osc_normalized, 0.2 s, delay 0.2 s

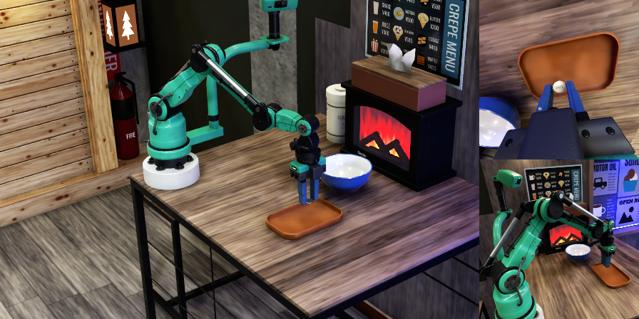R 382 148 806, 0 0 -100, 0 -100 0, 22. Camera 1651 -854 1694, -76 49 -44, 56 83 -4

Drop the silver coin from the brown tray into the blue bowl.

[-0.092, 0.240, 0.074, 0.000, 0.000, 0.000, 0.50]
